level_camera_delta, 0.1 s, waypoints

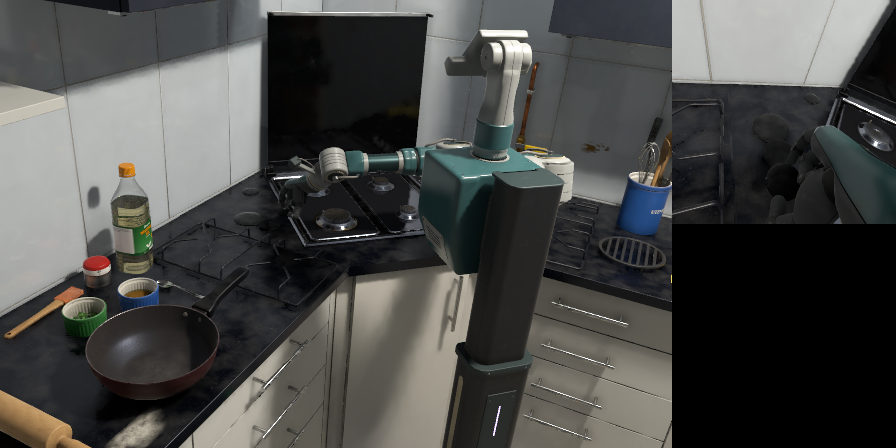R -98 780 1607, -34 93 -16, -46 -1 89, 25, tips 17 19 107, 16 74 108, 7 44 65, -10 42 58, -22 41 53. Base. Camera 1751, 2 45 89, 100 -6 0

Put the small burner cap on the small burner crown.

R568483528500506499485t500509498i501492497m500500499r500500500l500501499 B500501500
